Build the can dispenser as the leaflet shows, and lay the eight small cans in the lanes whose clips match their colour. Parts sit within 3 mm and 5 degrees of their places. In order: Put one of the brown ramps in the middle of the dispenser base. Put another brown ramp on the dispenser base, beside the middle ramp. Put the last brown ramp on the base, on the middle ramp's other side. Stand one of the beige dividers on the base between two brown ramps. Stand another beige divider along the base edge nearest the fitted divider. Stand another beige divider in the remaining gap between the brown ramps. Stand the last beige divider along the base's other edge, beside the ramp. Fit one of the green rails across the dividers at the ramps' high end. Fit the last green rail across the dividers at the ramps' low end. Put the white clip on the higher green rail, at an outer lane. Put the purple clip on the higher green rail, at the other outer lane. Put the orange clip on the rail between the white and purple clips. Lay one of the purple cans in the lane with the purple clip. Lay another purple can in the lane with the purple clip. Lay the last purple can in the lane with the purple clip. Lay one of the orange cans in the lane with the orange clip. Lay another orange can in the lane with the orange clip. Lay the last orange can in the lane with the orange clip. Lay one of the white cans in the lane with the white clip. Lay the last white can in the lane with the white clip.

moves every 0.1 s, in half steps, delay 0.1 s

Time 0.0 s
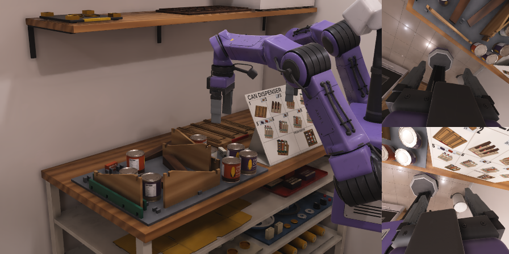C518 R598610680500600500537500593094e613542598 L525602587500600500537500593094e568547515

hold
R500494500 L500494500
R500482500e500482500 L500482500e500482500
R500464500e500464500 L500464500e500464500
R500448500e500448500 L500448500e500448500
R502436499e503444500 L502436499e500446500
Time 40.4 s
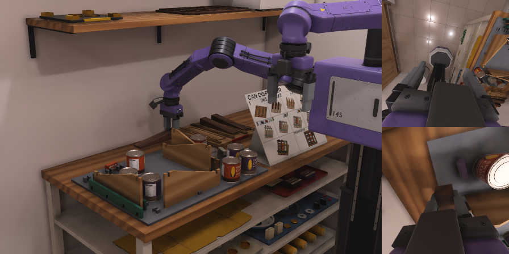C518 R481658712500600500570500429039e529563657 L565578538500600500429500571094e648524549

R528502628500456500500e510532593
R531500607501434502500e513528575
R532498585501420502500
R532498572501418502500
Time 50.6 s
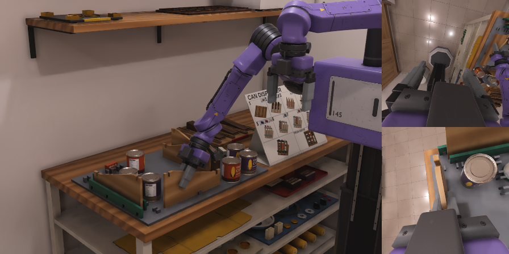C518 R493661589459581459429500571013e560546604 L565578539500600500429500571094e648524550

R500440500
R500398497
R502376499
R503368503
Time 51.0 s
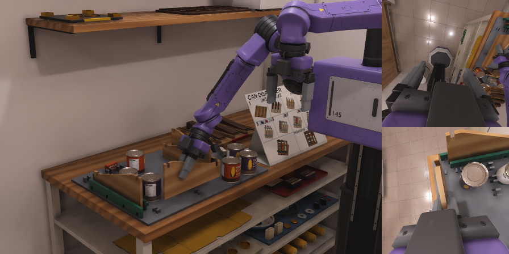C518 R493650589459581459429500571013e564539607 L565578538500600500429500571094e648524549

R499378514
R491398549500502500500
R482420588500506497500e525458552
R476446624501512494500e507470549
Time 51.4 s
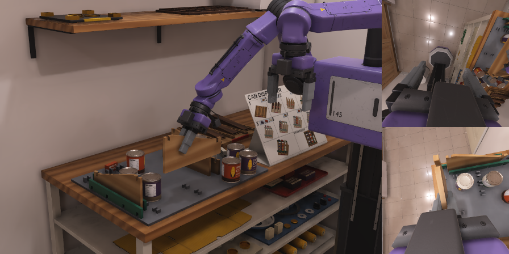C518 R492630593458581459429499571013e573526617 L565578538500600500429500571094e648524550

R473468645502518493500e490482545
R472486656504524492500e476490543
R474496660504528492500e468496540
R477502660504532492500e465500537
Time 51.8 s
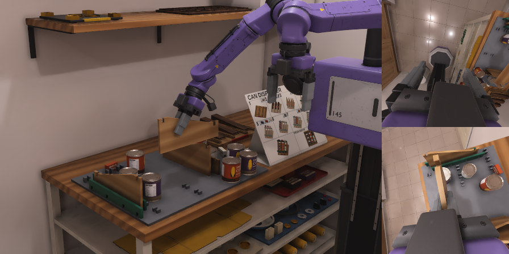C518 R488624618457583464437502578013e572522626 L565578539500600500429500571094e648524549

R481504662505532491500e466504534
R485502661505536491500e464506532
R489502662505538491500e464508532
R494500664505540493500e463510531
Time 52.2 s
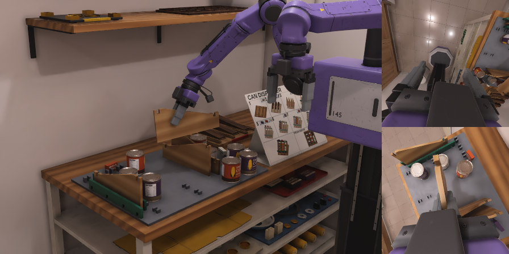C518 R484625645456586474454503589013e566522632 L565578539500600500429500571094e648524550

R499502665505542493500
R505500665506544495500
R511500663506546495500
R518500662505546496500e467516535
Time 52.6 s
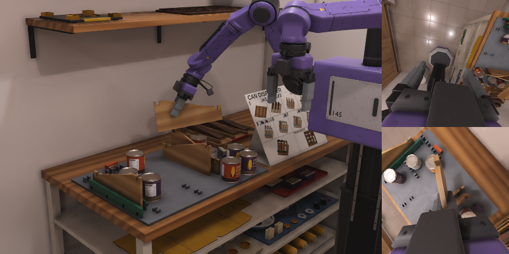C518 R484625673454588487477502597013e560523639 L565578539500600500429500571094e648523549

R524498663506546498500e465518537
R531498662504546499500e468518540
R535498661506548501500e470516546
R544500659504548502500e475516552
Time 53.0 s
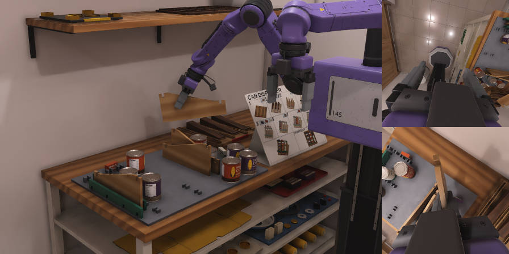C518 R488625701454589501504500600013e555526646 L565578539500600500429500571094e648524549

R551498658505546503500e478516555
R558498654507544505500
R563496651507544505500
R567498650505542506500e491516567
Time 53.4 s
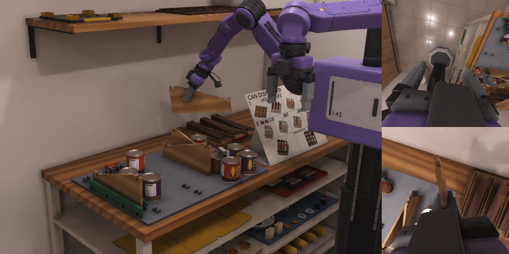C518 R497625728455588516530498595013e551528655 L565578539500600500429500571094e648524549

R570496647504540507500e488522567
R576498645505536509500e480534564
R579498642506534508500e480538564
R584504641506532508500e475550567
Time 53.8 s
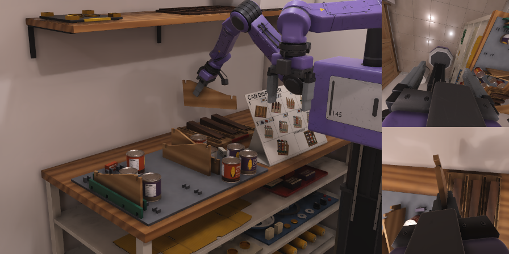C518 R509625753456585528551499586013e549532667 L565578539500600500429500571094e648524549

R581510638505530509500e476560575
R583528634504528507500e474578579
R579546627504526507500e478590583
R568572607505520506500e483598579
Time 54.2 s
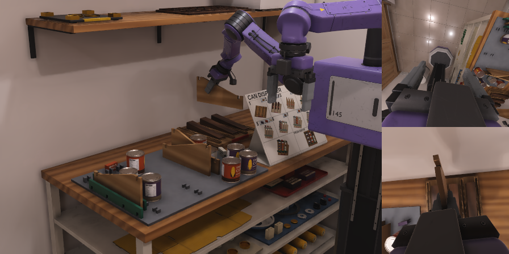C518 R522628776458583537565500576013e545542680 L565578539500600500429500571094e648523549

R554592583e491596573
R533606548504506502500e496584558
R518606522
R507586505
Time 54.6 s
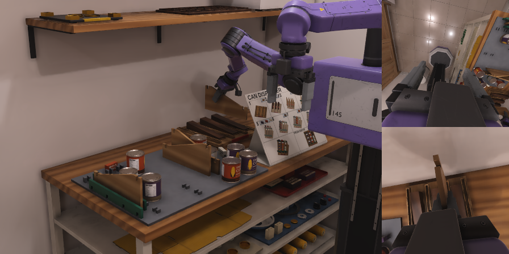C518 R531645790458581541571501571013e543558693 L565578539500600500429500571094e648524549

R502562499
R502532499500500500500
hold
hold
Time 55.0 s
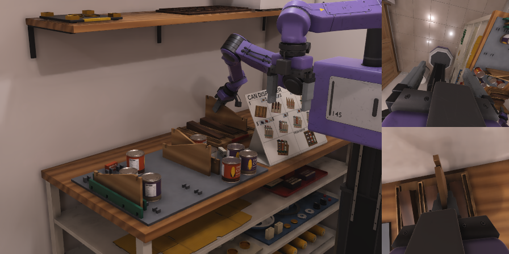C518 R531655790459581541571500571013e543565697 L565578539500600500429500571094e648524550

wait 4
R502496499
hold
hold
hold
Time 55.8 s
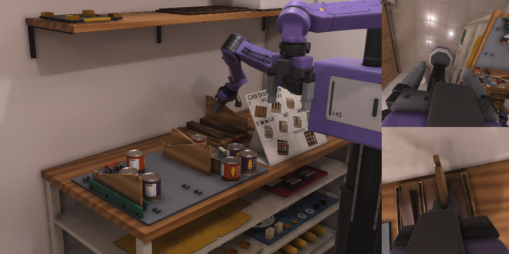C518 R531655790458581541571500571013e543565697 L565578539500600500429500571094e648524550

R497494500503500503500
R496492501505500503500
R497496500
R499504498
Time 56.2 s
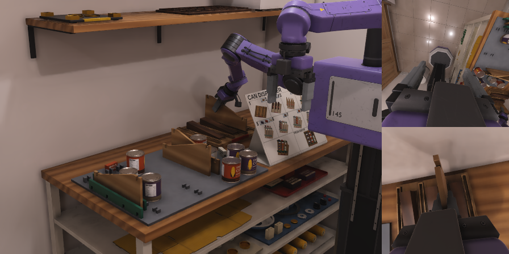C518 R531654790457580543571500571013e543564697 L565578539500600500429500571094e648524550

R500512497
R502514499
R503510497e494514499
R505506496e492514496
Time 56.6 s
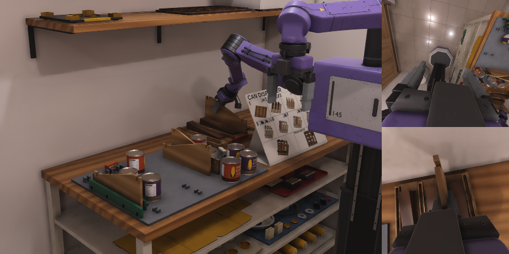C518 R531656790457580543571500571013e543565697 L565578539500600500429500571094e648524550

R505504496
R503506495499500498500
R503512497497500497500
R502514499495500497500
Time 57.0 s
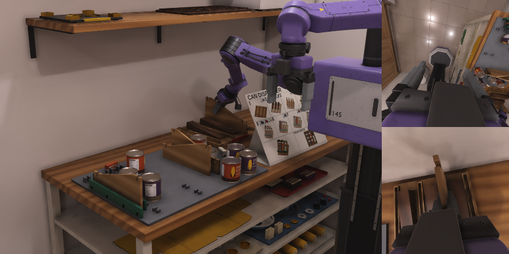C518 R531657790457580543571499571013e542567697 L565578539500600500429500571094e648524550

R501512502495500497500
R500506500
hold
hold
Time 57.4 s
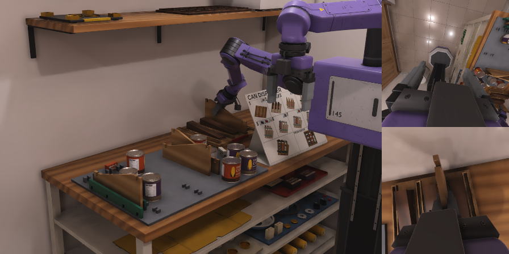C518 R531659790459581541571500571013e543568698 L565578539500600500429500571094e648524550

hold
hold
R502502499500500500510
hold
hold
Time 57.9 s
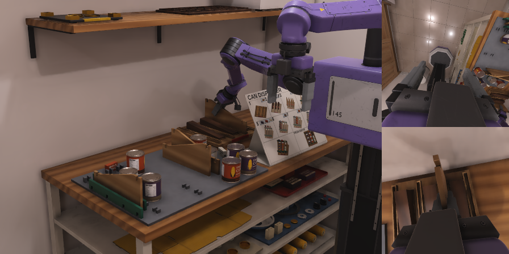C518 R531659790459581541571500571023e543568698 L565578539500600500429500571094e648524550

hold
R500498500
hold
R500482500
R500460500
R500432500
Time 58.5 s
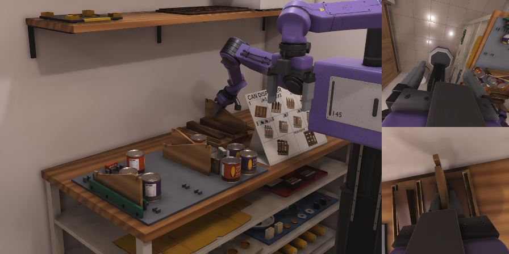C518 R531659790459581541571500571023e543568698 L565578539500600500429500571094e648524550

R501410502
R500404500
R501412494499500498500
R496434470496500495500
